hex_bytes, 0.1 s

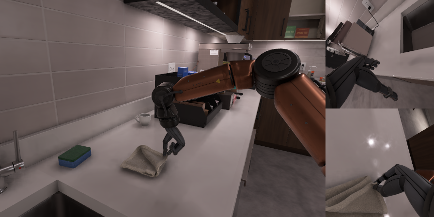R 25 337 593, -43 90 -2, 90 43 3, 0, tips 11 32 103, 14 40 105, 6 38 53, -8 36 47. L -83 251 -141, 0 100 0, 96 0 28, 81, tips 13 10 103, 18 -89 104, 3 -89 105, -11 -90 102. Camera 372, 1 28 96, 100 -3 0

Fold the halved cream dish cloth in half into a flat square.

7F77977AC7967D578AFF880080080080080080080080080080080C802800800800800800800000800800800800800800800800800800800800
